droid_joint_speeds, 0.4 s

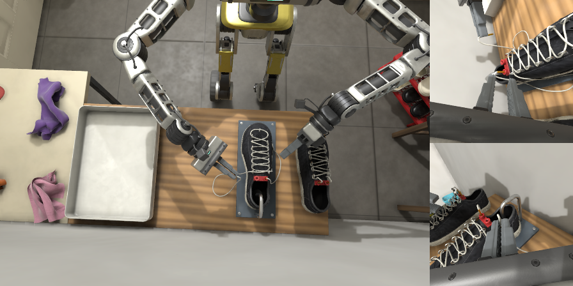R joints 82 43 -85 81 -54 26 -46, 626 -84 1022, 52 78 -35, 83 -55 1, 3. L joints 94 49 -94 106 -107 30 -67, 557 71 1039, 60 -62 -50, -35 36 -86, 20. Torso joints 386. Base. Camera 687 -129 1866, -18 -2 -98, -5 100 -1

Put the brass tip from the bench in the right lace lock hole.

[-0.79, -0.36, 0.83, -0.06, 0.51, -0.31, -1.07, 1.00, 0.00, 0.00, 0.00, 0.00, 0.00, 0.00, 0.00, 0.82, 0.000, 0.000, 0.000, 0.000]
